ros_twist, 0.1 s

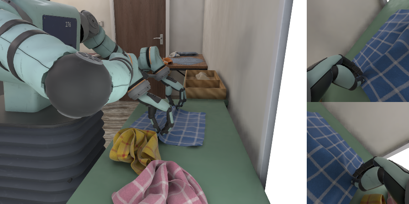R 412 -71 31, 0 0 -100, 99 -11 0, 0, tips 13 35 103, 17 47 104, 4 48 104. L 440 156 30, 0 0 -100, -99 13 0, 1, tips 13 -34 102, 17 -47 104, 3 -48 104. Base. Camera 489 -668 297, -15 95 -29, 99 15 -1

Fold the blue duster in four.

right_twist: {linear: {x: 0.014, y: -0.002, z: 0.058}, angular: {x: 0.00, y: 0.00, z: 0.05}}
right_gripper: {position: 0.000}
right_thumb: {thumb_x: 0.000, thumb_y: 0.000, thumb_z: 0.000}
right_index: {index_x: 0.000, index_y: 0.000, index_z: 0.000}
right_middle: {middle_x: 0.000, middle_y: 0.000, middle_z: 0.000}
left_twist: {linear: {x: 0.004, y: 0.003, z: 0.057}, angular: {x: 0.00, y: 0.00, z: 0.03}}
left_gripper: {position: 0.000}
left_thumb: {thumb_x: 0.000, thumb_y: 0.000, thumb_z: 0.000}
left_index: {index_x: 0.000, index_y: 0.000, index_z: 0.000}
left_middle: {middle_x: 0.000, middle_y: 0.000, middle_z: 0.000}
cmd_vel: {linear: {x: 0.000, y: 0.000}, angular: {z: 0.00}}
